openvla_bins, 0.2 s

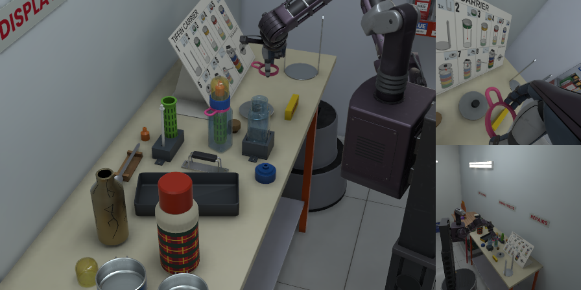R 144 -221 1890, 1 80 60, 12 -59 80, 52, tips 13 7 105, 20 71 105, 5 72 105, -9 36 47, -18 35 43. Base. Camera 2030, -1 -80 -60

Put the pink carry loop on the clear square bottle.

118 146 98 128 134 132 116 128 128 128 128 128 128 128 128 128 128 128 128 128 128 128 128 128 128
